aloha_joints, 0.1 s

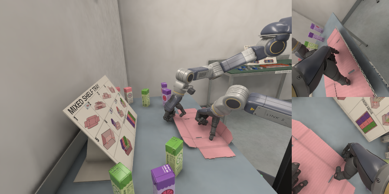R joints 8 67 -64 50 47 -76 26, 627 -59 896, -29 -5 -96, 94 16 -29, 29, tips 16 17 107, 16 77 107, 6 44 75, -10 40 67, -21 39 59. L joints 34 50 -71 85 68 -67 -55, 516 44 893, 25 1 -97, -3 100 1, 73, tips 15 13 122, 15 -106 123, 6 -43 74, -10 -40 67, -21 -39 60. Torso joints 603. Base. Camera 774 585 1293, 1 -93 -37, -100 2 -7
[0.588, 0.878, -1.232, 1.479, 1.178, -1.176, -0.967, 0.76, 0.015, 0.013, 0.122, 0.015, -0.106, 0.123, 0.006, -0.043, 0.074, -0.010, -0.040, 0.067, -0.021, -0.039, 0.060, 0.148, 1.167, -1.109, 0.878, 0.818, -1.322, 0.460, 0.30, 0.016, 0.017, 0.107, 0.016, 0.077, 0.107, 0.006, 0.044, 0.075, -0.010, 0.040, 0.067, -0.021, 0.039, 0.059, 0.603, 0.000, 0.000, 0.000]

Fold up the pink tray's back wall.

[0.575, 0.875, -1.242, 1.455, 1.173, -1.173, -0.976, 0.60, 0.016, 0.007, 0.123, 0.019, -0.105, 0.125, 0.006, -0.044, 0.074, -0.010, -0.040, 0.067, -0.021, -0.039, 0.060, 0.156, 1.143, -1.116, 0.895, 0.805, -1.312, 0.472, 0.30, 0.016, 0.017, 0.107, 0.016, 0.077, 0.107, 0.006, 0.044, 0.075, -0.010, 0.040, 0.067, -0.021, 0.039, 0.059, 0.602, 0.000, 0.000, 0.000]
